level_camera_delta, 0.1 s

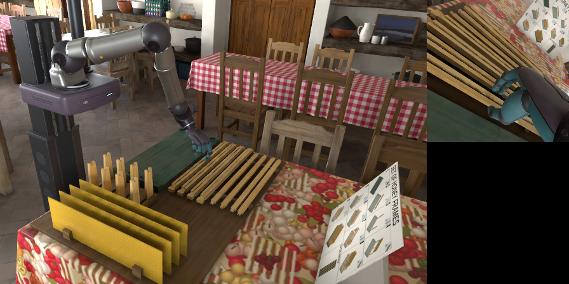R -16 700 1248, 0 100 0, 88 0 -48, 31, tips 15 23 124, 24 68 125, 6 70 125, -10 40 66, -21 39 60. Base. Camera 1526, 2 45 89, 100 -5 0

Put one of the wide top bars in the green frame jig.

R500500500500500500494t500503500i500499499m500498499r500500500l500500499 B500500500
